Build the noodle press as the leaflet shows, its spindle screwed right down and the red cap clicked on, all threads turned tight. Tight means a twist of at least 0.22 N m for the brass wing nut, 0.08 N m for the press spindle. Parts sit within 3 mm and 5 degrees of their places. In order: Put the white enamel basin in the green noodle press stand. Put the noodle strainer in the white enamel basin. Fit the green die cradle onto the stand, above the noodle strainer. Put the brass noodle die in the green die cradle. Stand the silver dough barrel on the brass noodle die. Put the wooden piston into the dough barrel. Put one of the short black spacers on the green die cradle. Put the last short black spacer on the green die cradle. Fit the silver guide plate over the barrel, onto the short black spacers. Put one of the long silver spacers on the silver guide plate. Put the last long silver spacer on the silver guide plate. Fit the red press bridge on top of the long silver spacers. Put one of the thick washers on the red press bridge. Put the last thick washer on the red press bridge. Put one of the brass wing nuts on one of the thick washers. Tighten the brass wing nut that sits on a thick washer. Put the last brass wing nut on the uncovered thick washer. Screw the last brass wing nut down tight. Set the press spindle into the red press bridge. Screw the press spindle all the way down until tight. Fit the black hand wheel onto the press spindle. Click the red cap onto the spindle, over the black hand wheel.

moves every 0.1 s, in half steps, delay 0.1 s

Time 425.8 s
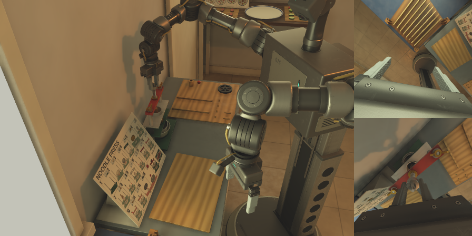C538 R467718591501600499566500575031e514632626 L538679394500600500469500595110e600603391

R498502501498588501500
R498502501498612501500
R498502501498614501500
R499502503498614501500e501508508
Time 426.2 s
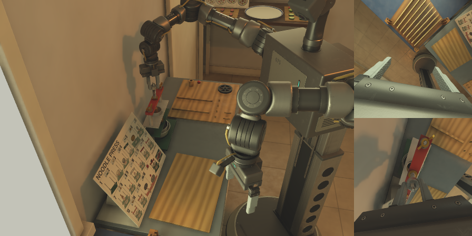C538 R467718591501600498598500518031e514634627 L538679394500600500469500595110e600603391

R499502503498614501500e501500504
R499502503500614500500
R501502502500614500500e501504504
R501502502500614500500e503496501
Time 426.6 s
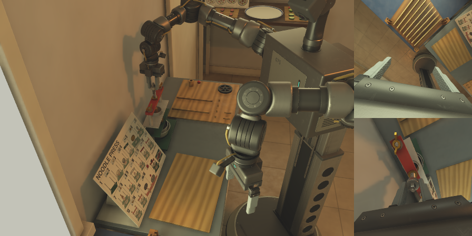C538 R467719591499600498582500443031e515635628 L538679394500600500469500595110e600603391

R501502502500614500500
R501502504500614500500e498506501
R501502504500614500500e499498498
R503502503500616500500
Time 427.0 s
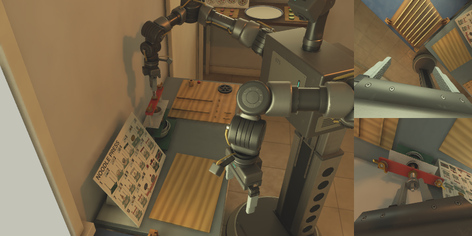C538 R467719591498600499517500401031e515635628 L538679394500600500469500595110e600603391

R503502503500608500500e500500500
R503502501500570500500
R503500501500530500500
hold
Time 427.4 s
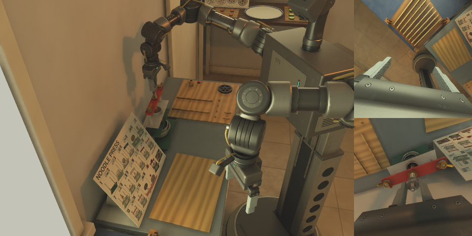C538 R467719591498600501466500406031e514635628 L538679394500600500469500595110e600603391

hold
R503502501500498500511
hold
hold
R502500499500500500500
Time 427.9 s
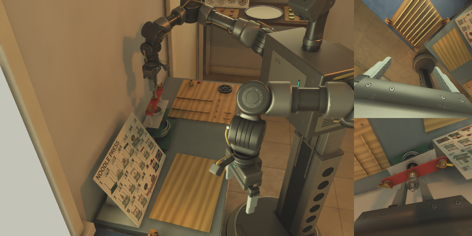C538 R467719592498600501466500406038e514635628 L538679394500600500469500595110e600603391

R500500500500494500500
R499500498500456500500
R500500500500416500500
R500498500500392500500
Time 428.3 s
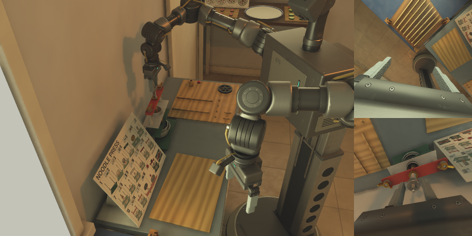C538 R467720592498600500485500401042e515635628 L538679394500600500469500595110e600603391

R500498500500386500500e503484497
R499498498500386500500
R501500497500386500500
R501500497500388500500e501484491
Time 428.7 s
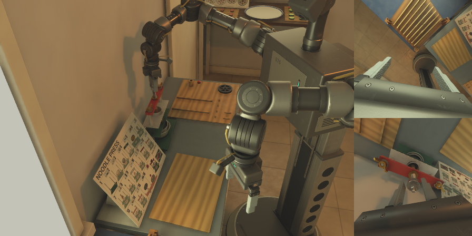C538 R467719591498600499559500419042e515632627 L538679394500600500469500595110e600603391

R502500499500386500500
R500498500500386500500e498496494
R500500500500386500500
R500502500500386500500
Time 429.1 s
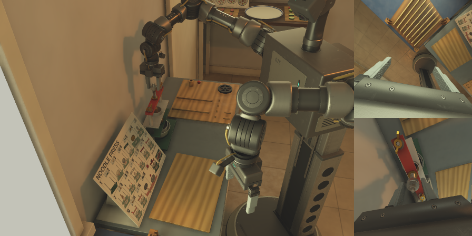C538 R467719591500600498599500484042e515631626 L538679394500600500469500595110e600603391

R502500499501386502500e498500494
R502498499501386502500
R502500499500386500500e497504497
R501500502500386500500
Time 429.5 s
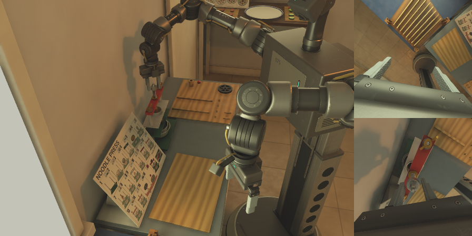C538 R467720591501600498581500559042e515630625 L538679394500600500469500595110e600603391

R503500501500386500500
R501500502500386500500e497498493
R502498499500386500500
R501500502500386500500
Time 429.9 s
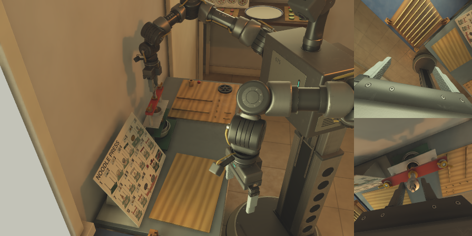C538 R467719591502600499524500597042e514630624 L538679394500600500469500595110e600603391

R500498500501386502500e499500498
R501500502501388502500
R501500502500386500500e499506503
R501500502500386500500
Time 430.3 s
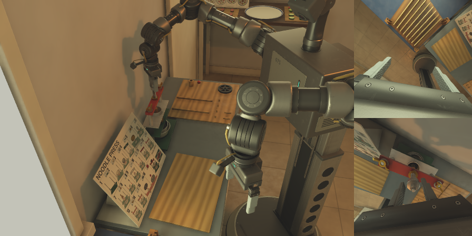C538 R468719591501600501441500581042e514630624 L538679394500600500469500595110e600603391

R500500500500386500500
R500500500500386500500e501502502
R500500500500386500500
R499500503500386500500e502502506
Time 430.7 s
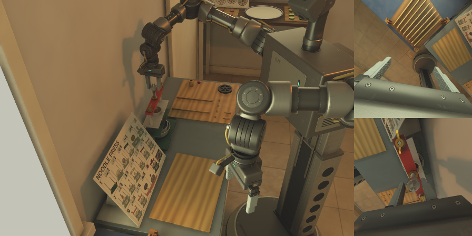C538 R468720591500600502401500514042e515630624 L538679394500600500469500595110e600603391

R498498501500390500500e501500504
R500500500500404500500
R500500500500424500500
R500500500500456500500
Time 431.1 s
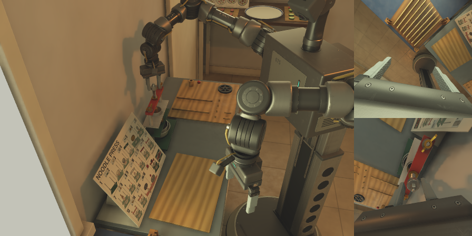C538 R467720592499600501416500446042e515629625 L538679394500600500469500595110e600603391

hold
R500500500500498500500
R500498500500500500460
R500498500500500500460
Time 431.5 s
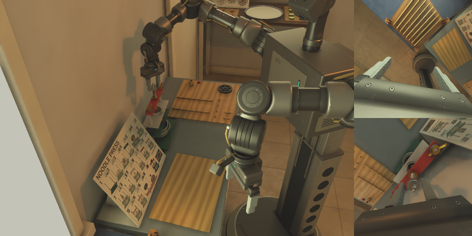C538 R467720592499600501424500435042e515629625 L538679394500600500469500595110e600603391

R500500500500500500460
R500500500500500500467
R503500501
hold
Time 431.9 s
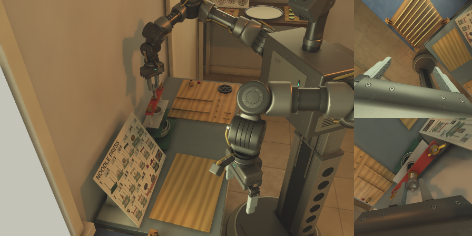C538 R467719591498600501424499435031e515629625 L538679394500600500469500595110e600603391

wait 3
R503502501502544499500
R503502501502588499500
R503502501500612500500
R503502501500614500500
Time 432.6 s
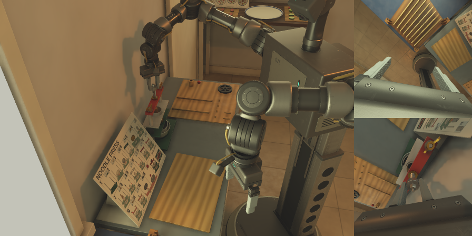C538 R467720592499600502405500467031e514631625 L538679394500600500469500595110e600603391

R503502501500616500500
R503502501500616500500
R502502499500614500500e496514501
R502502499500614500500e500502500
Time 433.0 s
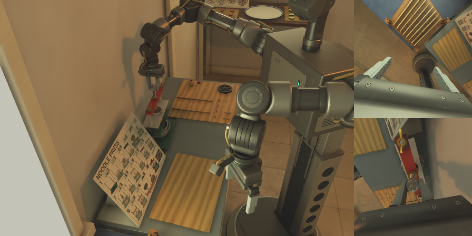C538 R467720592501600502411500545031e513635626 L538679394500600500469500595110e600603391

R502502499500614500500e502494499
R502502499500614500500
R502502499498614501500e502502506
R502502499498614501500
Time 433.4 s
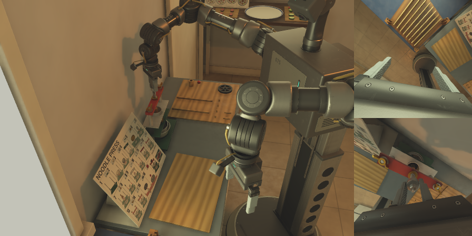C538 R467720591502600501459500591031e513634625 L538679394500600500469500595110e600603391

R502502499500614500500e502504506
R502502499500614500500
R502502499500614500500e501500504
R500502500498614501500
